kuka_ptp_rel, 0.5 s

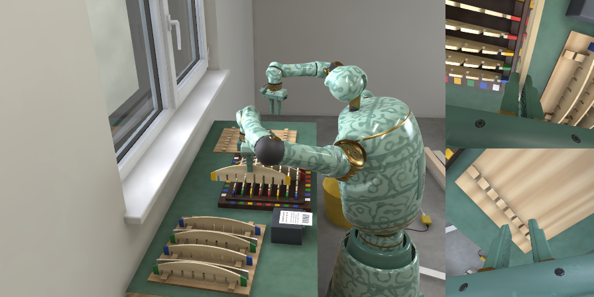R joints 136 50 -114 84 -108 111 -86, 589 -347 181, 0 0 -100, 98 -18 0, 25. L joints 144 50 -113 115 146 -105 107, 483 233 185, 0 1 -100, -25 97 1, 5. Torso joints 165. Base. Camera -97 1543 1001, 42 -79 -45, -90 -44 -6

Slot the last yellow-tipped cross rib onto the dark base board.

L: PTP_REL {A1 -1.79, A2 -19.32, A3 3.29, A4 -3.99, A5 0.61, A6 8.43, A7 9.87}
L: GRIP(0.0)
